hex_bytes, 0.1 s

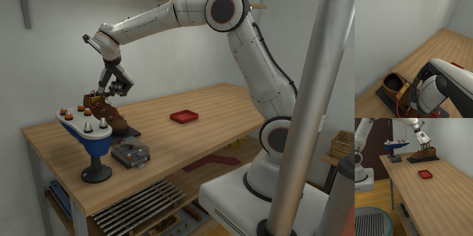R -292 319 991, -42 91 1, 48 21 85, 0, tips 26 53 155, 27 75 157, 9 63 92, -15 60 82, -31 58 75. Base. Camera 445, 2 37 93, 100 -4 0

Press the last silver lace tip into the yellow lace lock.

8088008077C580D841FFF800800800800800800800800800800800800800800800800800800
